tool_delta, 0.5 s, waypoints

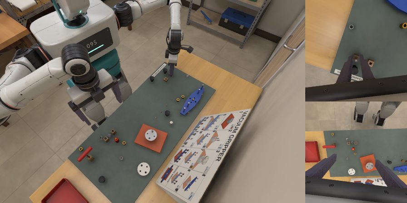R -190 565 305, 0 100 0, 75 0 67, 128. L 104 819 709, 0 100 0, -14 0 -99, 24. Base. Camera 863, -1 86 52, 100 2 0

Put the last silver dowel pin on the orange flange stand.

L500500500500500500476 B500500500
